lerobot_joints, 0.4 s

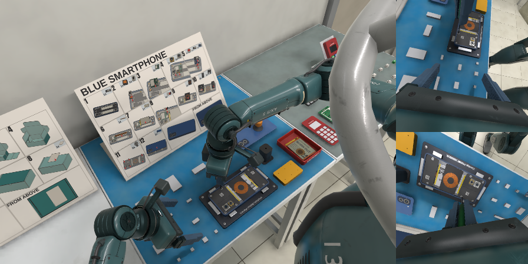R joints 61 39 -76 112 -112 93 47, 395 -133 885, 0 1 -100, -38 92 1, 12. L joints 46 31 -63 97 85 -69 -55, 403 9 867, -16 -62 -76, -97 26 0, 100. Torso joints 424. Base. Camera 151 191 1525, 46 -48 -75, -77 -64 -7
{"right_j1.pos": 61.2, "right_j2.pos": 39.2, "right_j3.pos": -76.1, "right_j4.pos": 112.4, "right_j5.pos": -112.2, "right_j6.pos": 93.2, "right_j7.pos": 47.4, "right_grip.pos": 11, "left_j1.pos": 45.6, "left_j2.pos": 31.4, "left_j3.pos": -62.6, "left_j4.pos": 97.2, "left_j5.pos": 85.3, "left_j6.pos": -69.3, "left_j7.pos": -54.5, "left_grip.pos": 91, "t1.pos": 424.1, "forward.pos": 0.0, "left.pos": 0.0, "turn_left.pos": 0.0}

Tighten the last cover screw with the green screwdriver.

{"right_j1.pos": 61.5, "right_j2.pos": 39.1, "right_j3.pos": -76.2, "right_j4.pos": 112.4, "right_j5.pos": -112.1, "right_j6.pos": 93.8, "right_j7.pos": 47.5, "right_grip.pos": 0, "left_j1.pos": 45.6, "left_j2.pos": 31.4, "left_j3.pos": -62.6, "left_j4.pos": 97.2, "left_j5.pos": 85.3, "left_j6.pos": -69.3, "left_j7.pos": -54.6, "left_grip.pos": 91, "t1.pos": 424.1, "forward.pos": 0.1, "left.pos": 0.0, "turn_left.pos": 0.0}
